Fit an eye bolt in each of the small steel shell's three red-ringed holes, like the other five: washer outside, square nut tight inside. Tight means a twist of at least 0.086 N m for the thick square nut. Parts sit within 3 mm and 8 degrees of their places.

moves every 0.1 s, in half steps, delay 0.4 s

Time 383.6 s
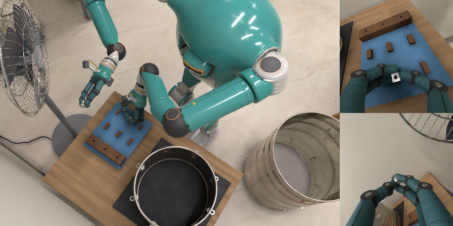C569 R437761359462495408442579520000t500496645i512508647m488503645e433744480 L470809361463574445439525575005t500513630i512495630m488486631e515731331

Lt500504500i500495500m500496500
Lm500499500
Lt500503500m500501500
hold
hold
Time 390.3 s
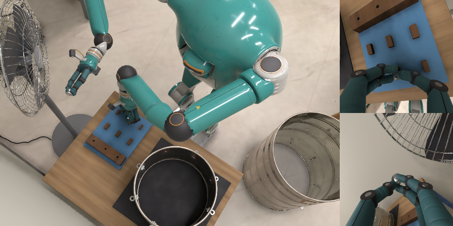C569 R424761371462495408442579520000t500496645i512508647m488503645e435732491 L470806361500593464444529577004t500513629i512495630m488488632e516727327

L500506500
hold
Lt500499500m500504497
Lt500500501m500502499
Lt500501500i500499500m500499500
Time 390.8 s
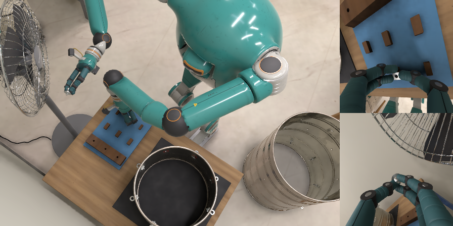C569 R423761371462495408442579520000t500496645i512508647m488503645e435732492 L470808361517594470447534577004t500513629i512495630m488488632e514730332

Lt500503500i500497500m500498500
Lt500504500i500496500m500496500
L500502500t500506501i500495500m500495500
Lt500505501i500491501m500496500
Lt500503501i500492501m500498499
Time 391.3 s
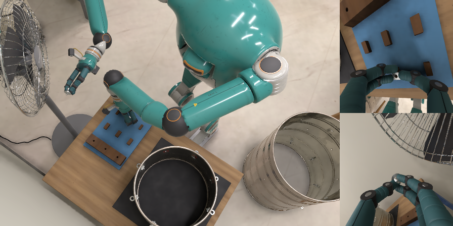C569 R423761371462495408442579520000t500496645i512508647m488503645e435732492 L470808361516594470447534577004t500512629i512495630m488487632e514730332

Lt500501500
Li500497500m500500499
hold
hold
L500500500498500502500
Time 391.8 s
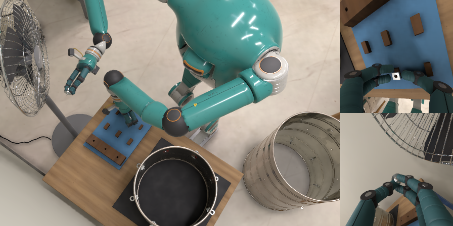C569 R423761371462495408442579520000t500496645i512508647m488503645e435732492 L470808361516594470447534577018t500519629i512485631m488482631e514731332

L500498500495502514500t500501501
L500494500490504525500
L502492500487506533500
L502494500487506535500
L502498500489506535500t500499500
L500500500487506535500
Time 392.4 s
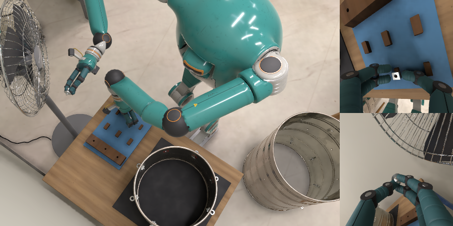C569 R423761371462495408442579520000t500496645i512508647m488503645e435732492 L470808361512594468446533577019t500519629i512483630m488482631e515730331

L500500500487504535500
L502500502487504533500
L502502500487506531500
L500502500489506529500
L500500500494502520500
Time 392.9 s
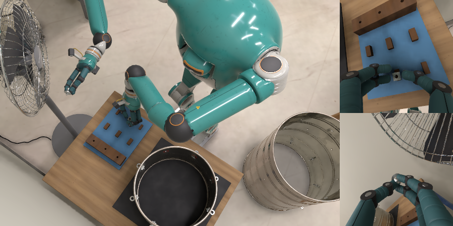C569 R423761371462495408442579520000t500496645i512508647m488503645e435732492 L470807361477587456440523577019t500518630i512483630m488482631e517727326

L502500500497500508500
L500500500498500502500
L500502500
hold
hold
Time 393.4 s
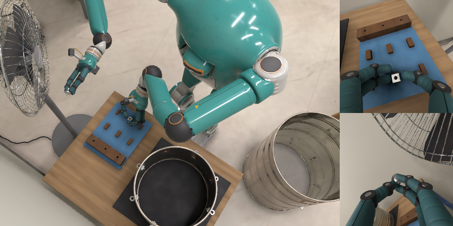C569 R423761371462495408442579520000t500496645i512508647m488503645e435732492 L469807361456575451438514577018t500518630i512483630m488482631e517728326

hold
L502502498500504500500
L502506498500506500500
L502506498500506500500
L502504500
L502502500500502500500
